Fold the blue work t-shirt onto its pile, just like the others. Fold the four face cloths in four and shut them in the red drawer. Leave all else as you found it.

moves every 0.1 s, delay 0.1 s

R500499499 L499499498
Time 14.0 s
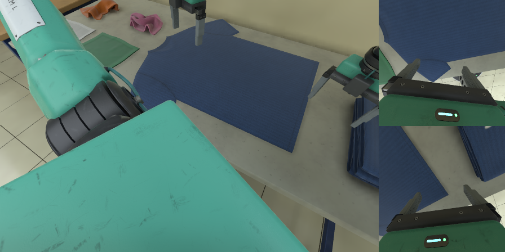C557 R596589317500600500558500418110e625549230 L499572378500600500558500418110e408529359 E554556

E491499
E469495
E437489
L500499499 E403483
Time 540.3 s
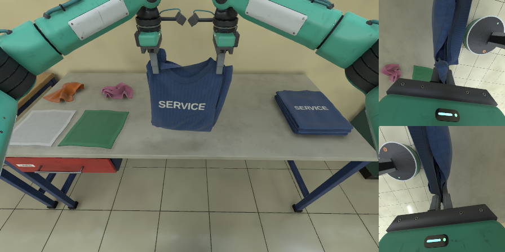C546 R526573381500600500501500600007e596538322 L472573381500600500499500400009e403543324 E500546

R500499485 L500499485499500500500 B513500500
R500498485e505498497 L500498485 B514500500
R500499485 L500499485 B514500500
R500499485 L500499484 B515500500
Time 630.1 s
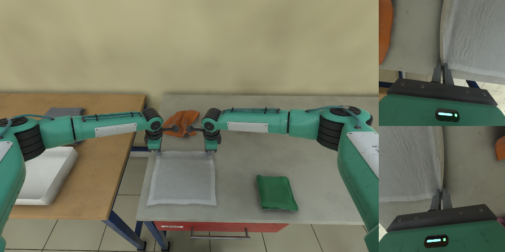C546 R523666362500600498501502600006e600580320 L463667363500600498499498400004e389584316 E500546

R500486491503500500500 L500486492503500501500
R500485490503500500500 L501485490503500500500
R500484488503500500500 L500484487503500500500
R500484486503500500500 L500483486504500500500
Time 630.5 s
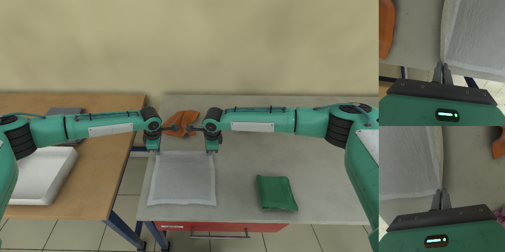C546 R523661359500600503501497600004e604577319 L464662360500600502499502400004e385581314 E500546

R500484485504500500500 L500484485504500500500
R500485485504500500500e506490499 L500485485504500500500
R500486485505500500500 L500486485505500500500e493492497
R500487485506500500500 L501487485506500500500
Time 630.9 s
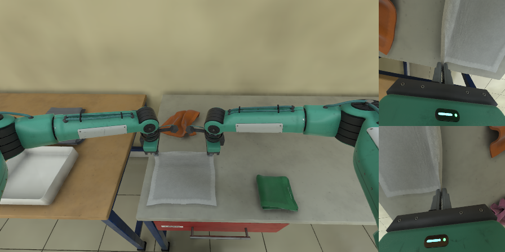C546 R523654353500600508501492600004e607573318 L463655354500600508499508400004e381578312 E500546

R500487485507500500500 L500487485507500500500
R500488484507500500500 L500488484507500500500
R500488484507500500500 L500488485507500500500
R500490484507500500500 L500490485506500500500
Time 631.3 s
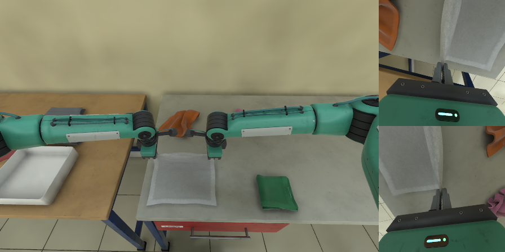C546 R523650347500598518501482598004e610570317 L463650348500598517499517402004e377576310 E500546

R500492485507500500500 L500492484507500500500
R500495485507500500500 L500494484507500501500
R500497484507500500500 L500497484507500501500
R500500484508500500500 L501500484508500500500
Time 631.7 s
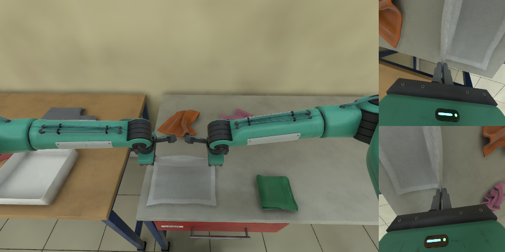C546 R523647342500596526501474596004e612570316 L463647343500597526499526403004e375576309 E500546

R500502484508500500500 L500502484509500500500
R500502484508500500500 L500503484508500500500
R500503484509500500500e496506501 L500504484508500500500
R500505483509500500500 L500504484508500500500
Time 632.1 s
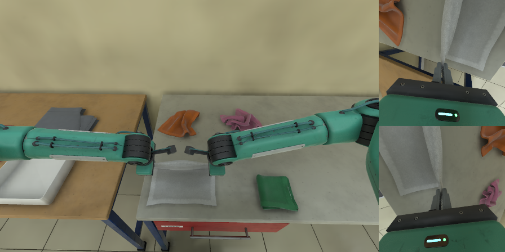C546 R523648335500593537501463593004e612572316 L463648336500593536499536407004e374578307 E500546

R500505483508500500500 L500505484509500500500
R500505484508500500500 L500505484509500500500
R500507484509500500500 L500507484509500500500e502510498
R501509484509500500500 L500508484509500500500
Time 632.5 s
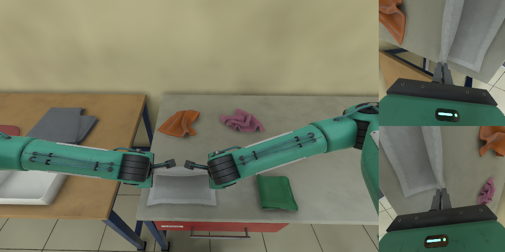C546 R523650328501587549501451587004e609578316 L463651329500587549499549413004e373584305 E500546

R500510484509500500500 L500510484509500500500
R500512484510500500500 L500512483509500501500
R500513484510500500500 L500513485510500501500
R500513485509500500500 L501513486509500500500
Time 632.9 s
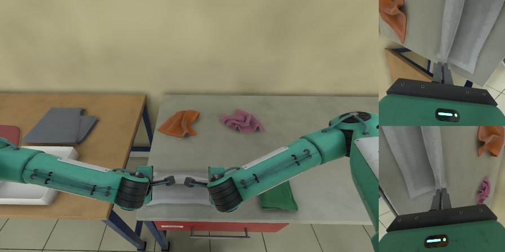C546 R523655322501580560501440580004e606587316 L463656323500581559499559419004e375592304 E500546

R500513487507500500500 L501513487507500500500
R500514488505500500500e492514500 L500513488505500500500
R501515489504500500500 L500514489504500500500
R501515491504500500500 L500515490504500500500
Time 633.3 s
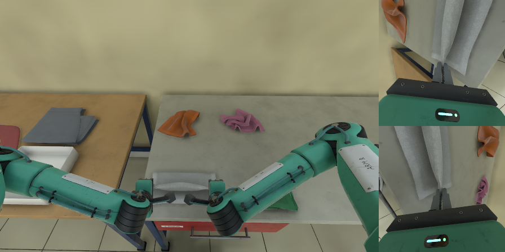C546 R522661317501574567501433574004e602593316 L463661318500575566499566425004e376598302 E500546

R500515491504500500500 L500515490504500500500
R500514492504500500500 L500515491504500500500
R500509494 L500509495
hold
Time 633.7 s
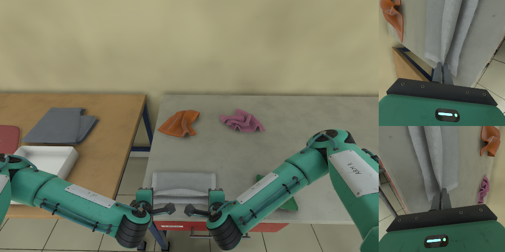C546 R522667314501571570501430571004e600598315 L463667315500572570499570428004e378603300 E500546

R501500499
hold
hold
R500499499
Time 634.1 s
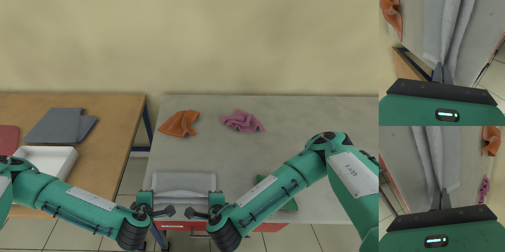C546 R523668314501571571501429571004e600599314 L463668315500571570499570429004e378604300 E500546

R500500498 L500500499e501498503
R500501498 L500502498
R500501498500500500510 L501502497500500500510
R500500498500500500504 L501500497500500500504
R500499498501500500503
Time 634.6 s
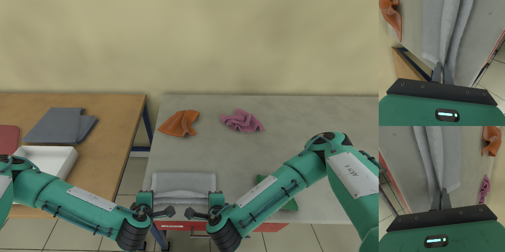C546 R522668313501571571501429571013e600600314 L463668314500571570499570429013e378603300 E500546

R501499498 L500499499501500500506
R501498498500500500507 L500497499501500500512
R501498498 L500497498
R500498497499500500500 L500498496499500500500
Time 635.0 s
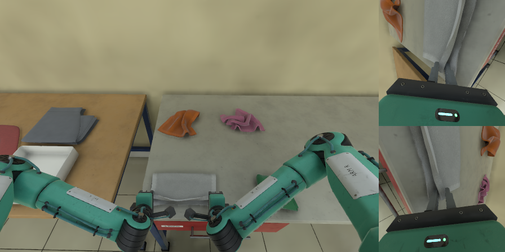C546 R523668313501570571501429570018e600600314 L463668314500571571499571429018e378604300 E500546

R500497495497500500500 L500497494497500500500
R500497492496500500500e501496501 L500496492496500500500
R501496489496500500500e500497501 L500496489496501500500
R500496487496500500503e500499500 L500496487496501500503
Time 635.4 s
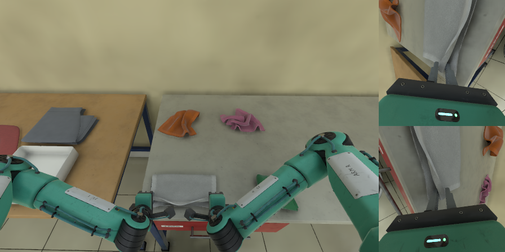C546 R523667310501573568501432573018e600599314 L463667312500574568499568426018e377603300 E500546

R500495486496500500500e501500500 L500496486496500500500
R500495488496500500500 L501495488496500500500
R500494491496500500500 L501495490496500500500
R500493495493501501503 L500493495494500500503
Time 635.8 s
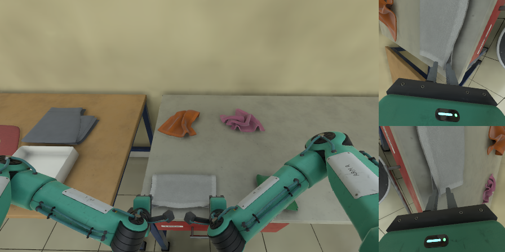C546 R522666306501577564500436577021e600600314 L463666307501577564499564423021e377603300 E500546

R500490500489503501500 L499491500489500500500
R500486504486504501503 L499487504486500500503
R498483507484504502500 L497484506484500500500
R497480509484504502503 L496481508484500500500
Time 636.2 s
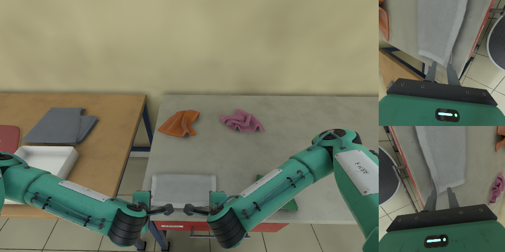C546 R522661306502587550505450587027e605593314 L462662307500587550499550413027e373595301 E500546

R496478510485505502500 L495479511484500500500e490466505
R496478510485505502503 L495478512484500500504
R496480511484504502500 L495478514484500500500
R496484510484504501500e506483502 L495480514484500500503
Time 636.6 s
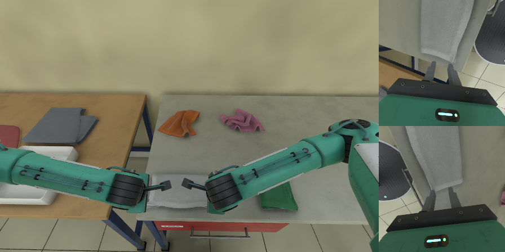C546 R521652310501596529512471595033e609585315 L460653312500596529499529404031e369582302 E500546

R494488508484505501500e503487503 L496482515484500500500
R492492506487507502500 L496484516487500500500
R490496504493511502500 L496486517493500500500
R488499502497515501503 L495487519497500500500
